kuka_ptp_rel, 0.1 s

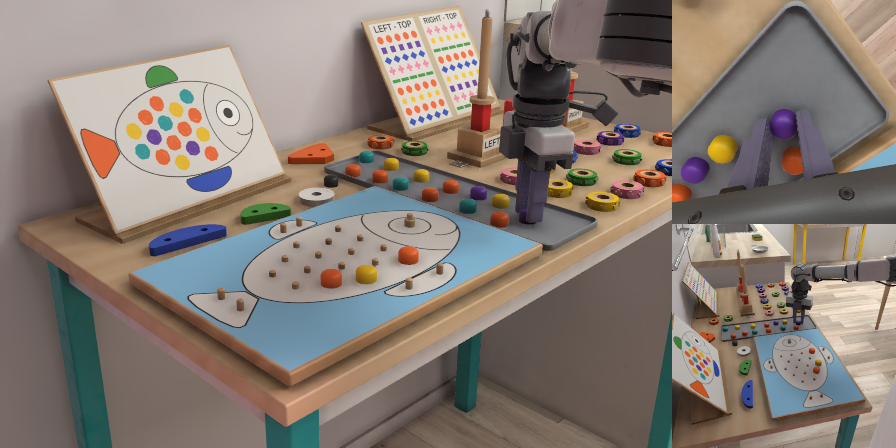R joints -35 93 105 73 83 77 71, 859 -7 793, 1 1 -100, -95 32 -1, 23. Torso joints 605. Base. Camera 142 730 1200, 79 -48 -40, -52 -85 -1

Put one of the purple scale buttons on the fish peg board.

PTP_REL {A1 -0.12, A2 0.50, A3 -0.28, A4 0.24, A5 -0.34, A6 0.39, A7 -0.04}
GRIP(0.0)
